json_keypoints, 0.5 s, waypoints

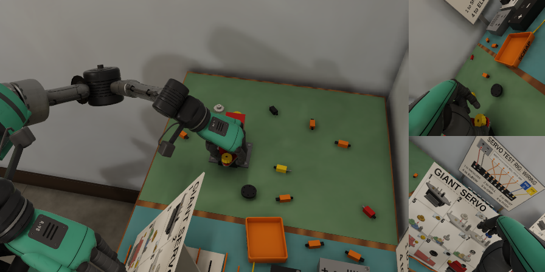R 485 -104 1054, 0 0 -100, 100 0 0, 96, tips 15 -12 123, 21 106 124, 4 106 125, -13 107 122, -28 104 102. L 630 302 871, 10 25 -96, -99 10 -8, 21, tips 13 -19 125, 15 -67 125, 6 -43 74, -10 -40 66, -21 -39 60. Base. Camera 727 -358 1645, -16 67 -72, 98 22 -1
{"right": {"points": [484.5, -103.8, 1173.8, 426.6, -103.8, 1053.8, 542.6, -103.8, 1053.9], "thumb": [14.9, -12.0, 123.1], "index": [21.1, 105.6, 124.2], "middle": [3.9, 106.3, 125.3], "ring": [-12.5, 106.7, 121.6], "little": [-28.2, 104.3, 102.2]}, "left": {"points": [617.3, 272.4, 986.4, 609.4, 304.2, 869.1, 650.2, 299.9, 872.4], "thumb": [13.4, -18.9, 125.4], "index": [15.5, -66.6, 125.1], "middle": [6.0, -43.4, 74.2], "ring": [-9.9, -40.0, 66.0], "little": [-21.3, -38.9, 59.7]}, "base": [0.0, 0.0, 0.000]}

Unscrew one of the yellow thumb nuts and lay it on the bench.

{"right": {"points": [486.2, -104.0, 1172.9, 428.1, -104.0, 1052.9, 544.1, -104.0, 1052.8]}, "left": {"points": [620.2, 271.4, 985.7, 621.7, 302.1, 869.1, 644.4, 299.7, 871.0], "thumb": [15.2, -37.5, 121.5], "index": [15.3, -67.0, 125.1], "middle": [6.2, -43.4, 73.6], "little": [-21.3, -38.9, 59.2]}, "base": [0.1, -0.3, -0.001]}
